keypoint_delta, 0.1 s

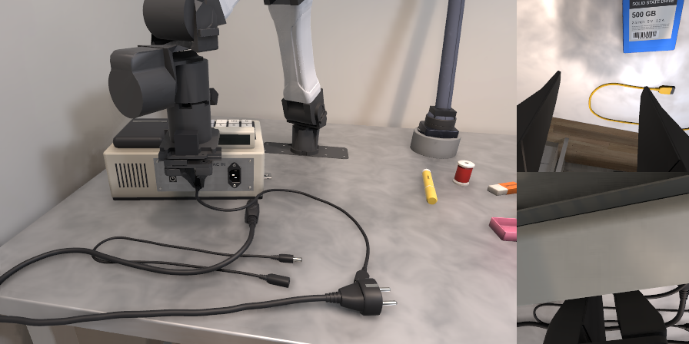R -92 253 494, 0 100 2, 100 0 6, 11. L 646 189 320, -4 100 -4, 99 4 -15, 75. Camera 301, 1 43 90, 100 -2 0

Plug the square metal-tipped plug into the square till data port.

R501500502503500499493500498 L500500500
